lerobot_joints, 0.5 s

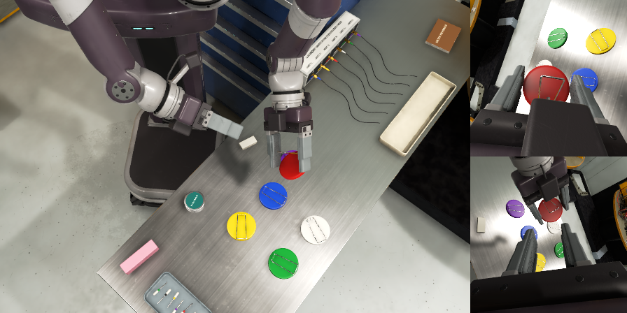R joints -45 25 48 78 115 38 -25, 350 272 248, 5 83 -56, 56 44 70, 37. L joints 53 33 48 111 -38 -63 -58, 375 403 154, 80 14 -59, -33 -72 -61, 69. Torso joints 864. Camera 728 307 953, -41 -3 -91, -8 100 1
{"right_j1.pos": -44.6, "right_j2.pos": 25.1, "right_j3.pos": 48.0, "right_j4.pos": 77.7, "right_j5.pos": 115.3, "right_j6.pos": 37.9, "right_j7.pos": -25.5, "right_grip.pos": 39, "left_j1.pos": 53.0, "left_j2.pos": 33.2, "left_j3.pos": 48.2, "left_j4.pos": 110.5, "left_j5.pos": -38.1, "left_j6.pos": -63.1, "left_j7.pos": -58.4, "left_grip.pos": 73, "t1.pos": 863.8}

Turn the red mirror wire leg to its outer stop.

{"right_j1.pos": -42.5, "right_j2.pos": 21.3, "right_j3.pos": 48.7, "right_j4.pos": 81.5, "right_j5.pos": 113.2, "right_j6.pos": 39.1, "right_j7.pos": -25.3, "right_grip.pos": 39, "left_j1.pos": 44.8, "left_j2.pos": 32.8, "left_j3.pos": 48.8, "left_j4.pos": 111.6, "left_j5.pos": -9.0, "left_j6.pos": -65.7, "left_j7.pos": -42.2, "left_grip.pos": 62, "t1.pos": 866.8}
